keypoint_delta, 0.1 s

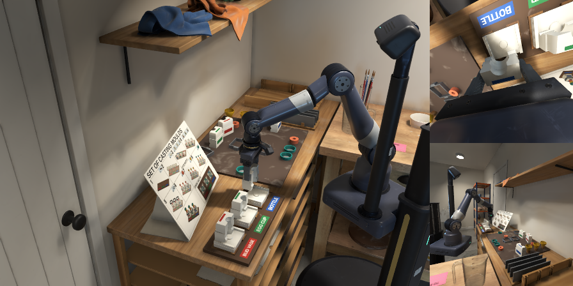R 134 915 1360, 3 100 7, -46 7 -89, 74. Base. Camera 1050, 0 50 87, 100 1 0

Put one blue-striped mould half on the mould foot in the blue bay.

R495507491494500490506498506
